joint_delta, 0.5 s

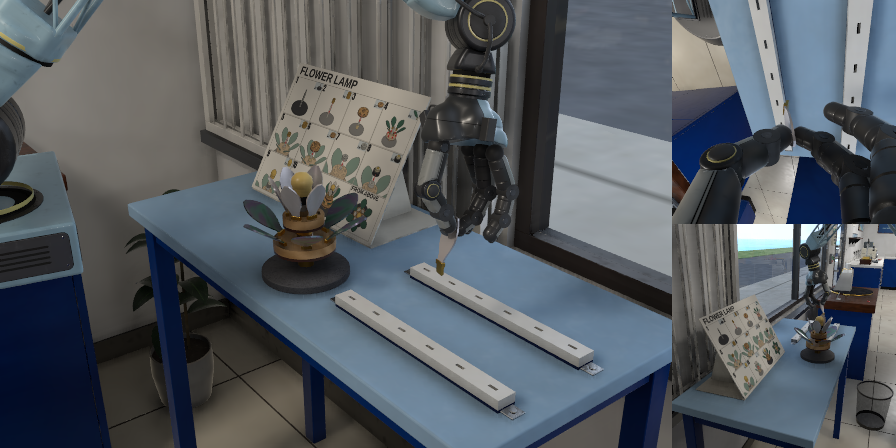R joints 9 36 -15 93 -6 61 -20, 670 -278 188, -23 -17 -96, 97 1 -24, 0, tips 0 -3 173, 30 51 178, 0 19 176, -30 51 178. Torso joints 505. Base. Camera 133 -1178 640, 34 85 -40, 92 -38 -3

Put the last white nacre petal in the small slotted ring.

R390448489527540572669500t500504498i500500500m500491497r500500501 B500500500
